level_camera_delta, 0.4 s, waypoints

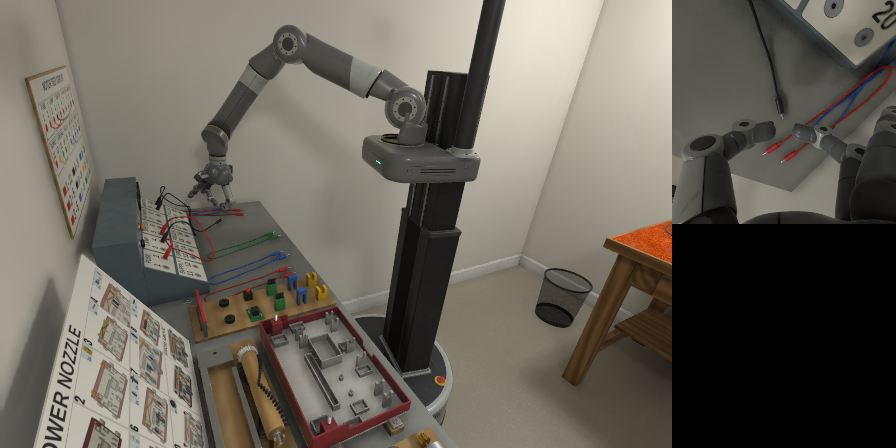R -416 542 1256, -7 100 4, -84 -9 54, 19, tips 0 -22 158, 30 124 158, 0 20 160, -30 125 157. Base. Camera 609, 3 43 90, 100 -6 0

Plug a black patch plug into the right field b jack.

R495563486500497499501t500500500i500501499m500501501r500500500 B500500500
